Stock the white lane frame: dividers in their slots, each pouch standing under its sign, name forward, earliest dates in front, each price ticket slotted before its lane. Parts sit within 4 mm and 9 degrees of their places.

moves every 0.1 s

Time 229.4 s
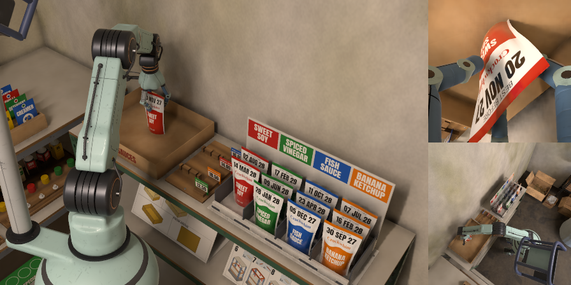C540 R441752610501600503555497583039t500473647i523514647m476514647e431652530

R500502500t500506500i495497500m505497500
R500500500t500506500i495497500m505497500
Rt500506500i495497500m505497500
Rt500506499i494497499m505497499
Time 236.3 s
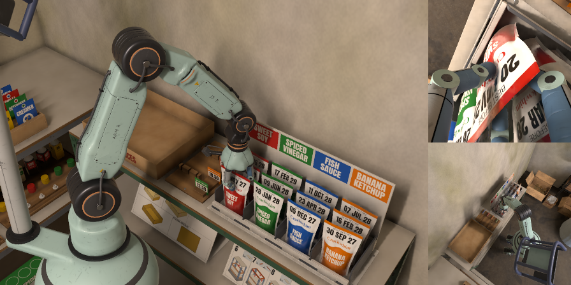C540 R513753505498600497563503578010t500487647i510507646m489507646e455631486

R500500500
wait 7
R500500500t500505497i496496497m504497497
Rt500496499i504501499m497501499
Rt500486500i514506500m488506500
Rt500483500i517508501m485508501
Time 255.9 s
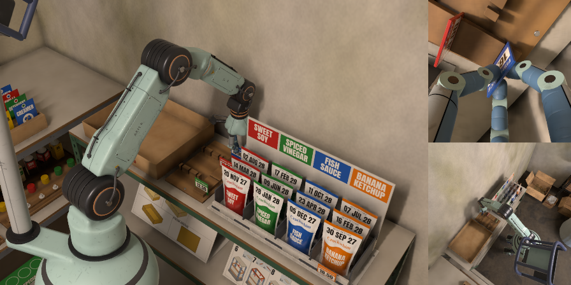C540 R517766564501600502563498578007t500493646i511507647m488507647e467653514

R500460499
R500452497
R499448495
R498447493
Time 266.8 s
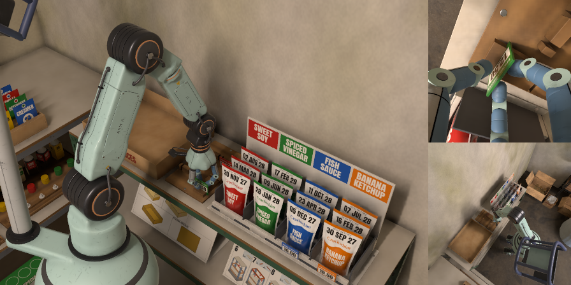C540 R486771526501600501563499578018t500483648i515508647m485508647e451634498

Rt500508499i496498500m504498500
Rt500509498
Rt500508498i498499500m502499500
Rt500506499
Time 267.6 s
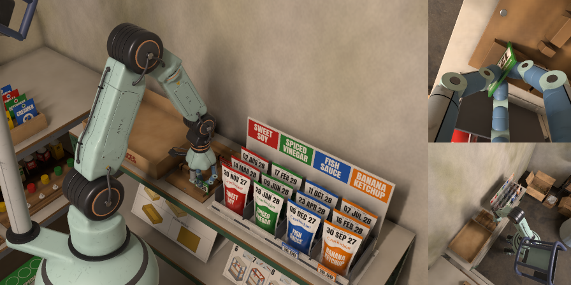C540 R486771526501600501563499578008t500494646i512509647m488509647e451634498

Rt500508495i498493498m503493498
Rt500507495i497491497m503491497
R500499500
R500494500
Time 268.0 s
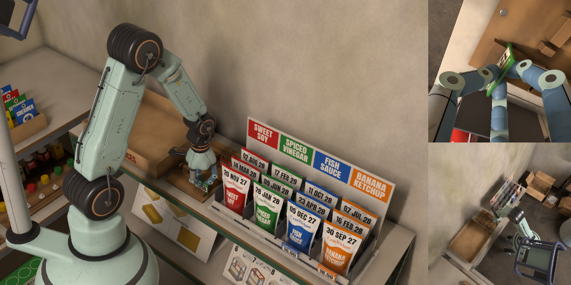C540 R486770526501600501563499578007t500492646i512507647m488506647e451634498

R500487499
R500480494
R499478487
R498481473
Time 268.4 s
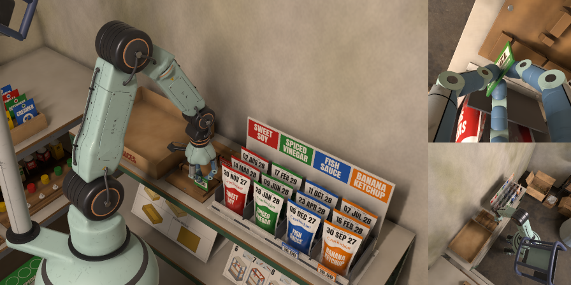C540 R486762522501600501562499578007t500492646i512506647m488506647e446629492

R498488460501500500500
R500495453502500499500
R504500451502501498500
R514502453503501497500
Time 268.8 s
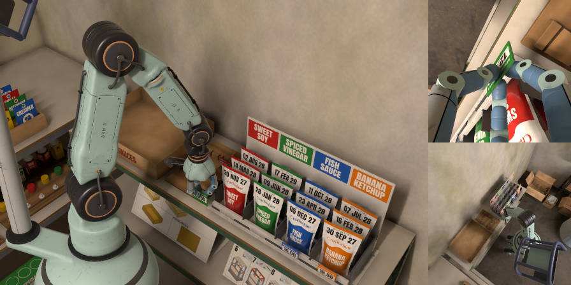C540 R487760502503600505563494578007t500492646i512506647m488506647e441625482

R524502457503500497500
R534503463502500497500
R540504469502500497500
R544503474503500497500
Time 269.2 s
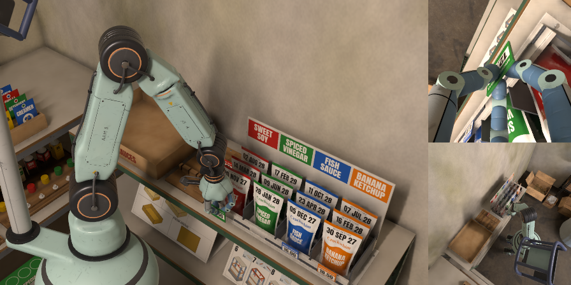C540 R502761486507599510562488577007t500492646i512506647m488506647e448626478

R546503477503500497500
R546503479502500497500
R543503481502500497500
R536505487
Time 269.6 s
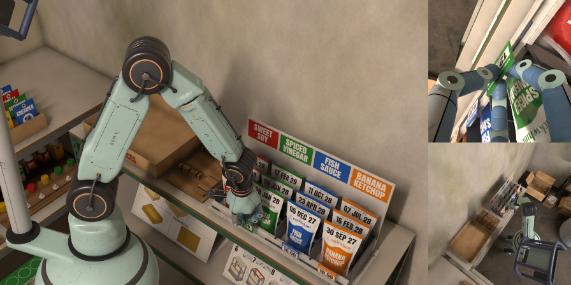C540 R521762477510599514562483577007t500492646i512506647m488506647e461631474

R526507494
R517508501
R509509505
R504506505
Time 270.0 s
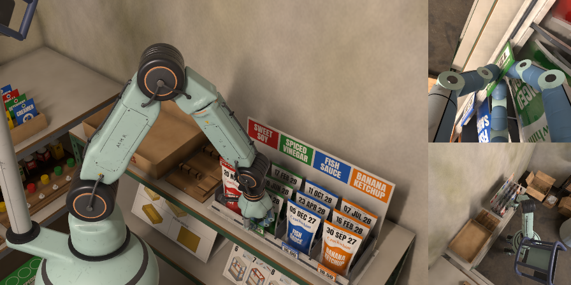C540 R528766478510599514562483577007t500492646i512506647m488506647e468635474

hold
hold
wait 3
R500501501
R501502502499500500500
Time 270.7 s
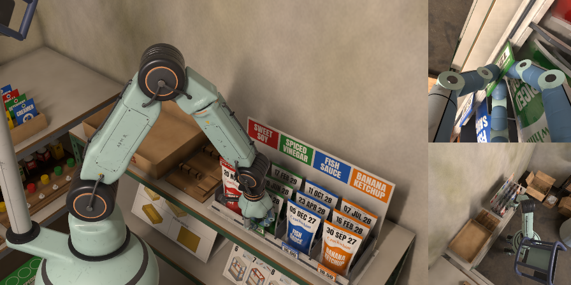C540 R528766478511598514562483577007t500492646i512506647m488506647e469635474

R501502502
R502502502498501501500
R501503502
R500505501
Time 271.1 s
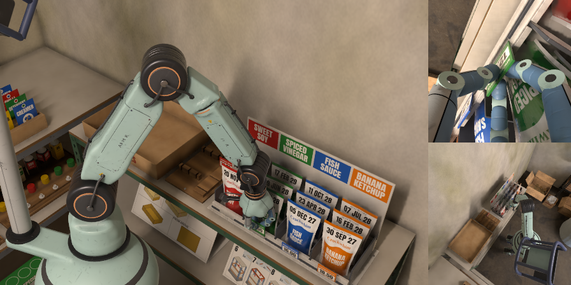C540 R528767479510599511562485577007t500492646i512506647m488506647e470636475

R500506500
R500506499
R500506500
R500506500
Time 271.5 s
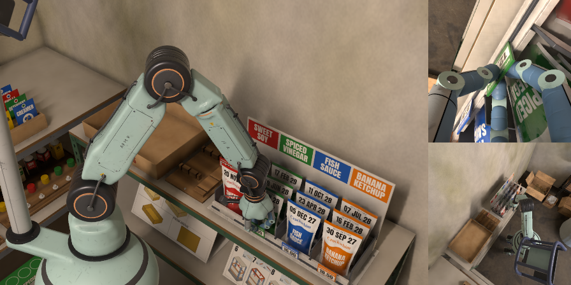C540 R528770479510599511563485577007t500492646i512506647m488506647e472637475

R500505500
R500505500
R500504500
R500502500
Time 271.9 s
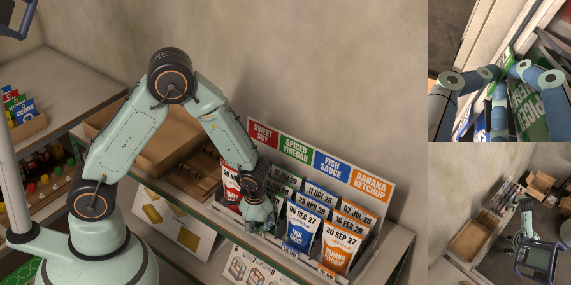C540 R529772479510599511563485577007t500492646i512506647m488506647e473638475

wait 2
Rt500501500i500501500m500501500
Ri500501500m500501500
Rt500499500i501500500m499500500
Rt500497500i503500500m497500500
Rt500493500i505501500m495501500
Rt500484500i512506500m488506500
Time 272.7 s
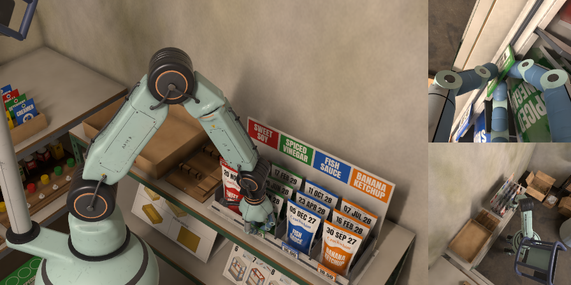C540 R528772479510599511563485577013t500488647i514508647m486508647e473638475

Rt500487500i513507499m487506499
Rt500492500i508505500m492505500
Ri500501500m500501500
Ri497498500m503499500
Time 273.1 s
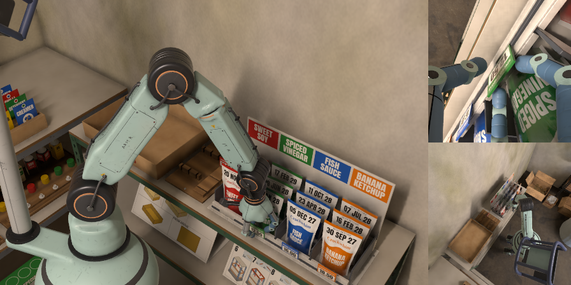C540 R528772479510599511563485577037t500476647i524514647m476514647e473638475

R500499500i497498500
R499492499
R499484499
R498477499
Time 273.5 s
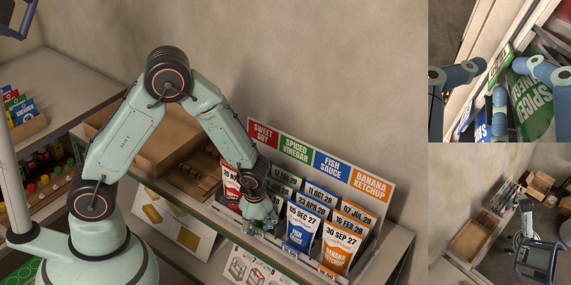C540 R528768479510599511563485577033t500475647i521512646m478513646e471636475

R496472501
R488472509
R479475517
R471475523499500501500
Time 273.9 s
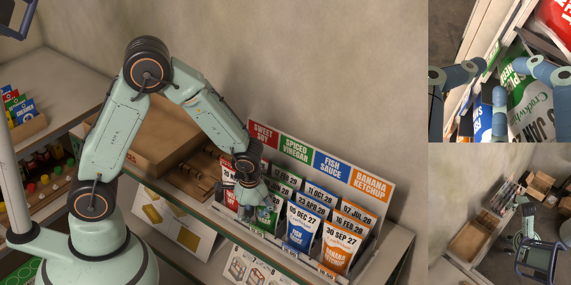C540 R523757482511599511563485577033t500475647i521512646m479513646e459630476

R467473526499500502500
R466472527499500502500
R465472528498499502500
R465472528498499502500
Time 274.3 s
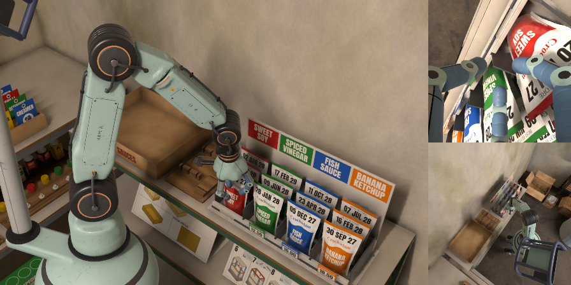C540 R508745494509599509563488577033t500475647i521512646m479513646e440624477

R466473528498500503500
R472475529
R480478532499500502500
R494482538499499503500
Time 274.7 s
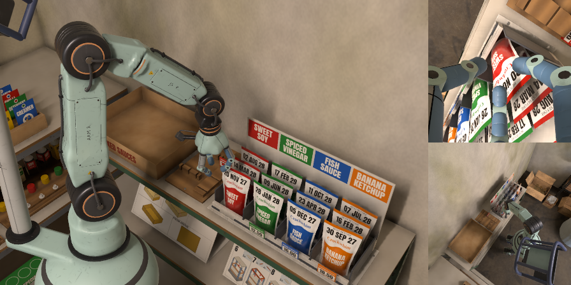C540 R496734507507600506563491577033t500475647i521512646m479513646e427622474

R505486544499499503500
R512488547498500502500
R514488549498500502500
R514488549499500502500
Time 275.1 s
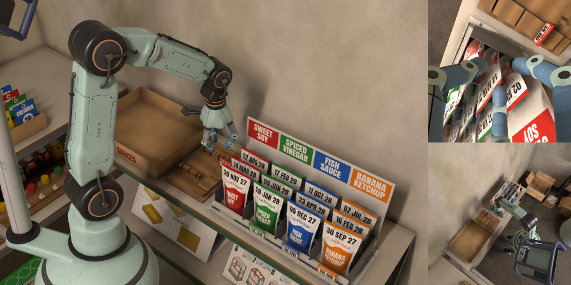C540 R500727527503600502563496578033t500475647i521512646m479513646e436624481

R513489549499500502500
R512490544
R511495538500499501500
R508506528
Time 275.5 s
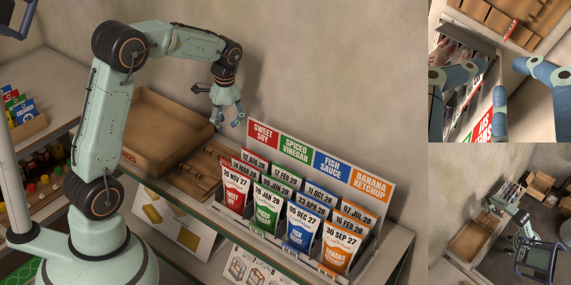C540 R505723546501600500563499578033t500475647i521512646m479513646e445629492

R505519518
R502534509
R501545503
R500550501
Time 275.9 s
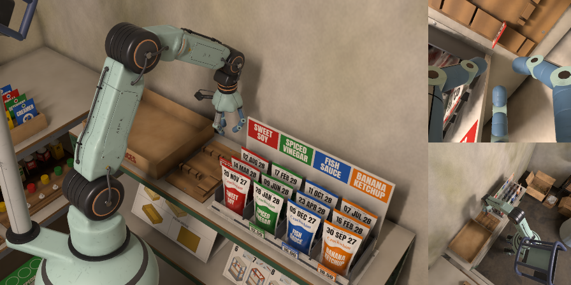C540 R507737551500600501562499578033t500475647i521512646m479513646e451634498

R500551500
R500547499
R500541499
R500530500
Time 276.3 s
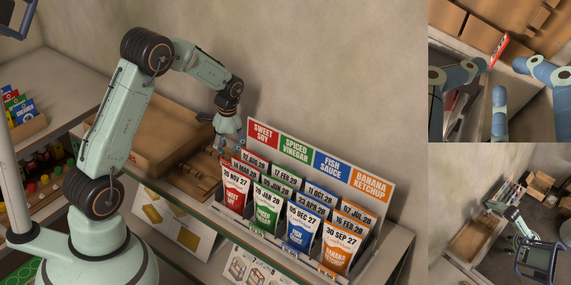C540 R507757551500600501562499578033t500475647i521512646m479513646e458640505

R500519500
R499509500
hold
hold
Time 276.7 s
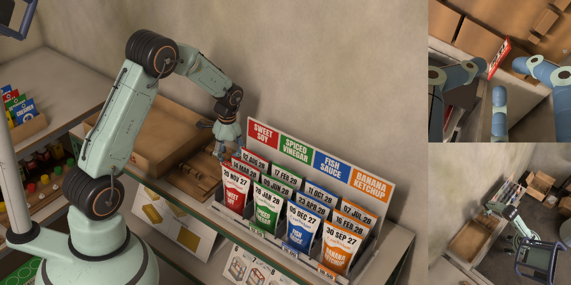C540 R507763551501600501562499578033t500475647i521512646m479513646e459642507

R500501499t500502500i499500500
R500508499500501500500t500503499i497498499m503498499
R500515499t500507498i492496497m508495497
R500518500t500502499i498499499m502499499
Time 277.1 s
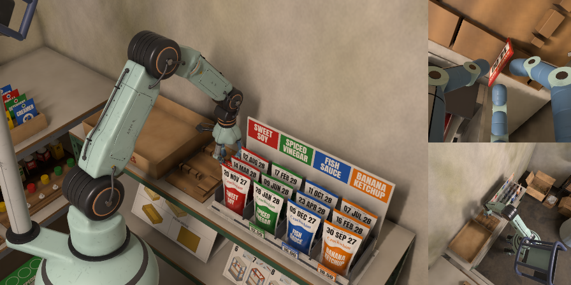C540 R507767551501600501563499578023t500480645i517510645m483510645e460644508

R500516500t500498501i501501501m499501501
R500510500m497502502
hold
hold
hold
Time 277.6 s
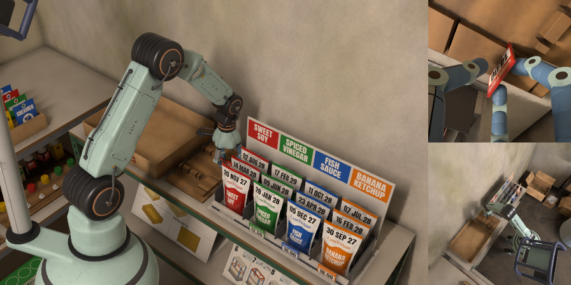C540 R507771551501600501563499578029t500477647i519511646m480512647e462646510

Rt500506502i496497501m504497501
hold
Rt500506501i496497501m505497501
Rt500510498i495497499m506497499
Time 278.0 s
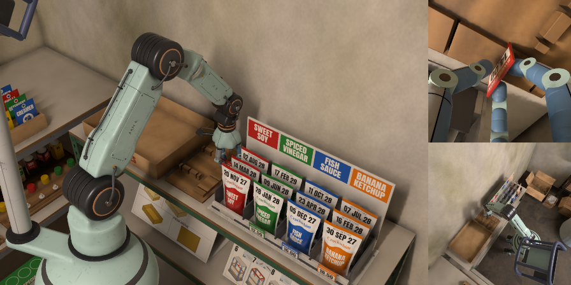C540 R507771551501600501563499578018t500484648i515508648m485509648e462646510

Rt500511497
hold
Rt500505499
Rt500506497i498498499m501498499
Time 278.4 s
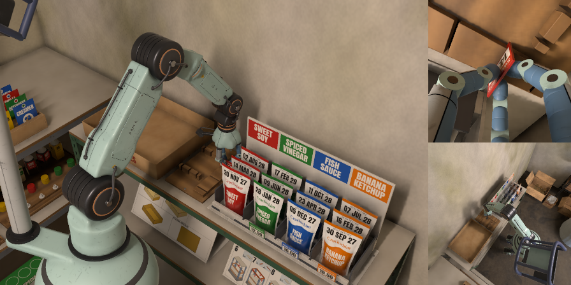C540 R507771551501600501563499578009t500492647i513508647m488508647e462646510

Rt500508496i497497499m502496498
Rt500509496i496496499
Rt500509496i495495499m503494498
Ri495494498m503493498
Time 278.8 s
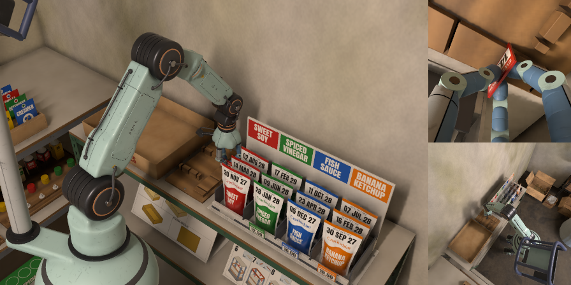C540 R507771551501600501563499578007t500493646i511508648m488508647e462646510

R500499500i495493497m503492498
R500492500
R500483500
R500470499
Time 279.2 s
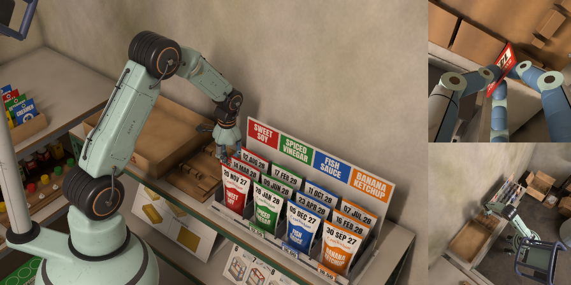C540 R507765551501600501563499578007t500493647i511508648m488507647e461644508

R499459498
R497451494
R494449489
R491453481
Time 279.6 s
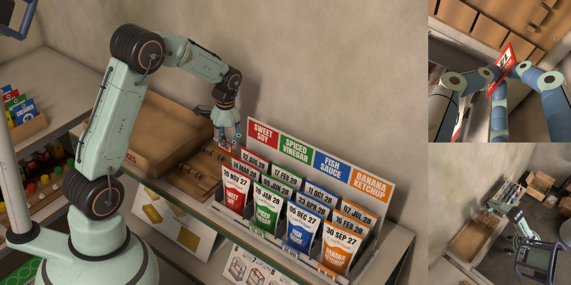C540 R505744547501600502563498578007t500493647i511508648m488507647e452635499

R488462474
R484473467501500500500
R480486460502500499500
R479499454502500498500
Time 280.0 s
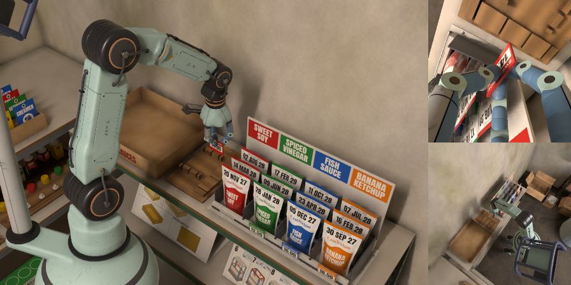C540 R497735532502600504563495578007t500493647i511508648m488507647e440626486

R480508451502500497500
R484514450503500497500
R490519451503500497500
R502525454503500497500
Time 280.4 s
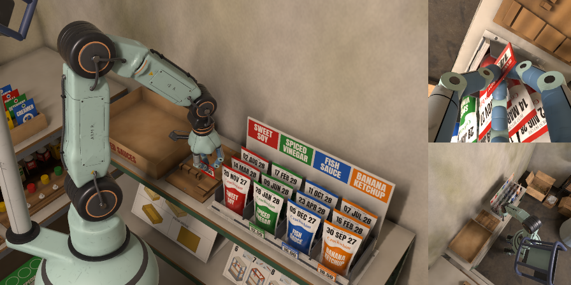C540 R491742510507599509562488577007t500493647i511508648m488507647e429622476

R513529458503500497500
R522534465503500497500
R525537472502500498500
R522536481
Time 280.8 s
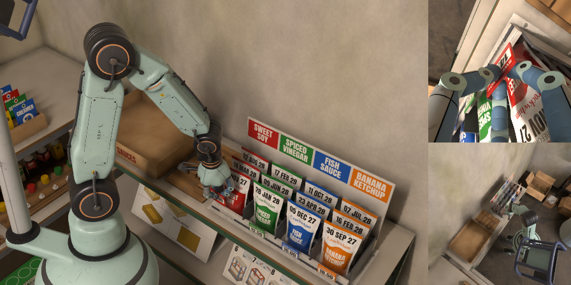C540 R500756496510599514562483577007t500493647i511508648m488507647e441624478

R517532491
R511524500
R507515505
R504507505500500499500
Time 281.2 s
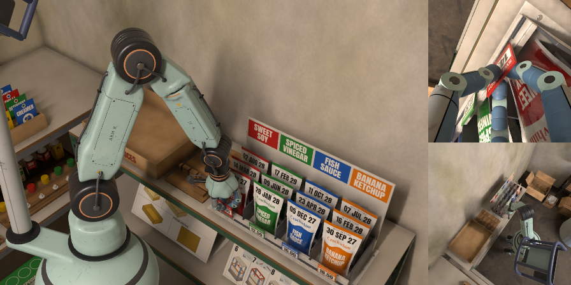C540 R505766496510599513562483577007t500493647i511508648m488507647e454629481

R501502502
hold
hold
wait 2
R500501501500499500500
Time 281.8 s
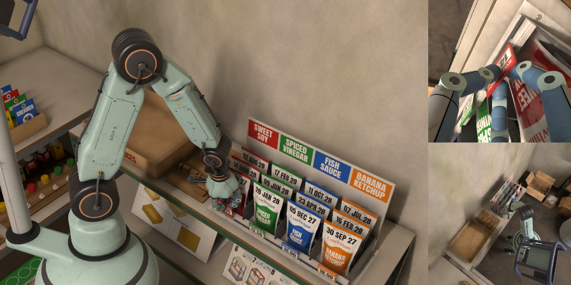C540 R505766496511598513562483577007t500493647i511508648m488507647e455629482

R501503502499498501500
R502503502499498501500
R501503502499498501500
R500504501
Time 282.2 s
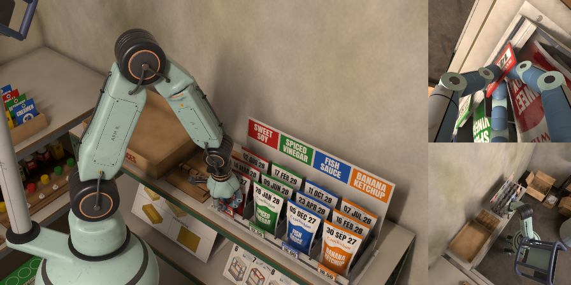C540 R505767497509599512559485579007t500493647i511508648m488507647e456630482

R500505501
R500506500
R500506500
R500506500
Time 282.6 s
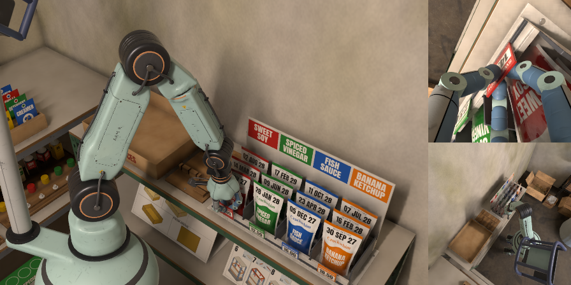C540 R505769497509599512559485579007t500493647i511508648m488507647e458632483

R500505500
R500505500
R500505500
hold
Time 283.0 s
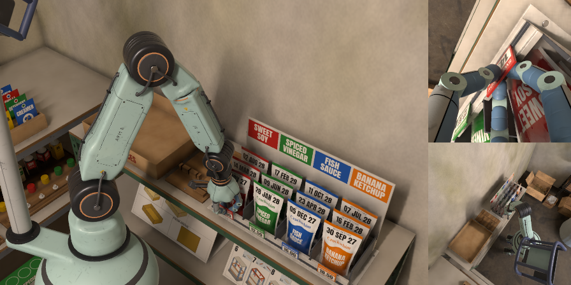C540 R505772497509599512559485579007t500493647i511508647m488507647e461633484

hold
Rt500501498i501499499m501500499
R500501500t500502497
Rt500502498m501499499
Rt500501500i500499500m500499500
Rt500500501i500500501m499500501
Rt500498501i502501501m497501501
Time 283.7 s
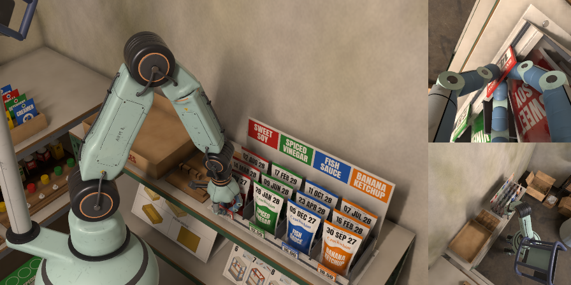C540 R505772497509599512559485579009t500491647i511509647m488508647e461633484

Rt500495500i504502500m495502500
Rt500483499i513506499m486507499
Rt500485500i515506499m485507499
Rt500490500m487507499
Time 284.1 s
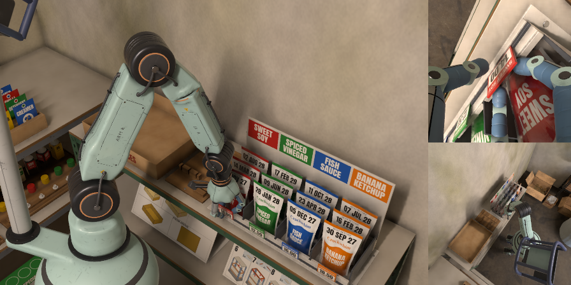C540 R505772497509599512559485579036t500476646i523514646m475514646e461633484

Rt500498500i502500500m499501500
Ri497498501m505498501
Rm506497501
hold
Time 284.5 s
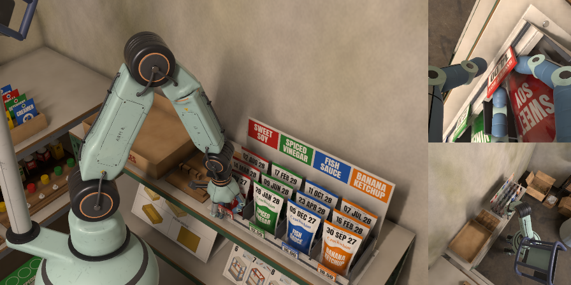C540 R506772497509599512559485579035t500476646i522513647m478513647e461633484

R500499499m502498500
R500494499
R499487499
R498477500
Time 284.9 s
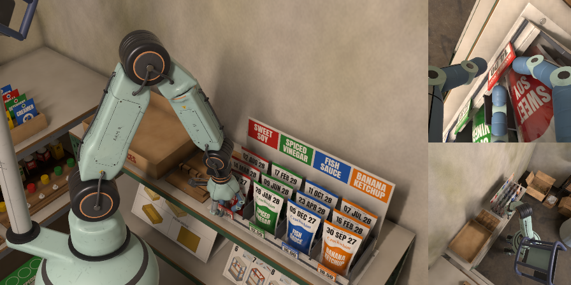C540 R505768497509599512559485579033t500476646i522512647m479512647e458631483

R497468501
R495461503
R493458506
R492460508499500500500
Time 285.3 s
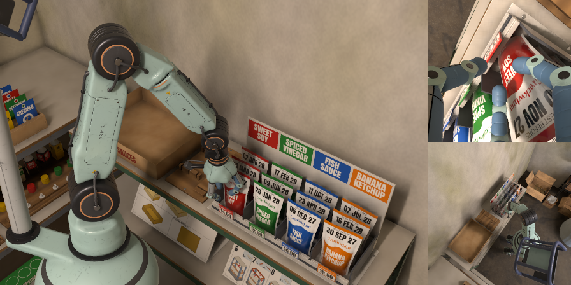C540 R503751499510599512559485579033t500476646i522512647m479512647e443625479

R491466509499500501500
R492477507499500502500
R495486505499500501500
R498493503499501501500
